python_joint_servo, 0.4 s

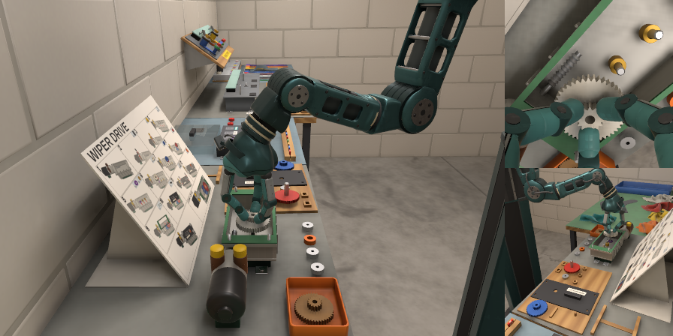R joints -44 8 102 -7 -71 -171, 382 277 959, 0 -1 -100, -82 -57 0, 15, tips 0 -14 152, 14 8 152, -15 9 152. Torso joints 832. Base. Camera 124 873 1329, 36 -85 -39, -92 -39 -2
arm.servo_j([-0.771, 0.141, 1.782, -0.117, -1.237, -2.978])
arm.gripper.move(0.015)
arm.move_thumb(0.000, -0.014, 0.152)
arm.move_index(0.014, 0.008, 0.152)
arm.move_middle(-0.015, 0.009, 0.152)
torso.move(0.832)
base.move(0.000, 0.000, 0.000)

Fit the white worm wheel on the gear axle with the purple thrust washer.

arm.servo_j([-0.770, 0.138, 1.775, -0.115, -1.223, -2.973])
arm.gripper.move(0.001)
arm.move_thumb(0.000, -0.004, 0.147)
arm.move_index(0.001, 0.001, 0.145)
arm.move_middle(-0.002, 0.001, 0.145)
